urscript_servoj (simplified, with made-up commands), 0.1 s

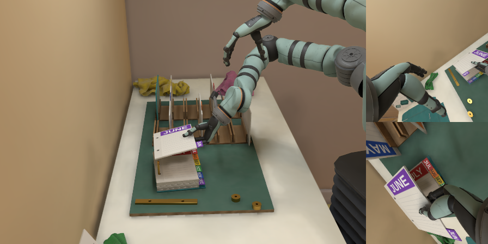R joints 73 77 -78 113 50 -56 -86, 602 -288 139, 100 4 -8, -8 4 -100, 0, tips 14 33 104, 20 44 105, 6 43 105. L joints 145 27 -92 69 -105 99 -139, 484 -98 444, 0 0 -100, -100 0 0, 81, tips 13 10 103, 18 -89 104, 3 -90 105. Torso joints 232. Base. Camera 875 928 800, -19 -88 -44, -97 23 -3
right: servoj([1.2699, 1.3426, -1.3601, 1.9768, 0.8709, -0.9721, -1.5025])
right: rq_move(255)
right: set_thumb([0.014, 0.033, 0.104])
right: set_index([0.020, 0.044, 0.105])
right: set_middle([0.006, 0.043, 0.105])
left: servoj([2.5392, 0.4665, -1.6083, 1.1999, -1.8408, 1.7281, -2.4273])
left: rq_move(0)
left: set_thumb([0.013, 0.010, 0.103])
left: set_index([0.018, -0.089, 0.104])
left: set_middle([0.003, -0.090, 0.105])
set_torso([0.232])
set_base([0.000, 0.000, 0.0000])

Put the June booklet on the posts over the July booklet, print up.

right: servoj([1.2667, 1.3278, -1.3728, 1.9634, 0.8572, -0.9627, -1.5367])
right: set_thumb([0.019, 0.069, 0.081])
right: set_index([0.015, 0.027, 0.095])
right: set_middle([0.003, 0.024, 0.092])
left: servoj([2.5395, 0.4671, -1.6082, 1.2010, -1.8407, 1.7283, -2.4267])
